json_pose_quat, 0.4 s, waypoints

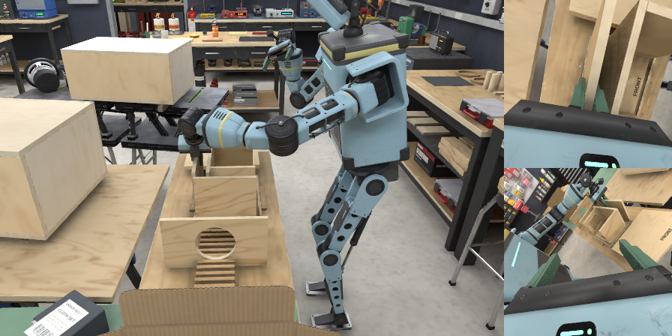R 293 -243 1215, 28 88 -38, 78 -44 -45, 110. L 597 192 955, 1 -39 -92, -100 -4 0, 12. Base. Camera 399 1465 1606, 0 -88 -47, -100 0 0
{"right": {"position": [0.293, -0.243, 1.215], "rotation": [0.430, -0.772, -0.306, -0.353], "gripper": 0.110}, "left": {"position": [0.597, 0.192, 0.955], "rotation": [0.139, 0.707, -0.679, 0.143], "gripper": 0.012}, "base": [0.000, 0.000, 0.000]}

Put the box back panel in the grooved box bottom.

{"left": {"position": [0.594, 0.195, 0.957], "gripper": 0.000}}
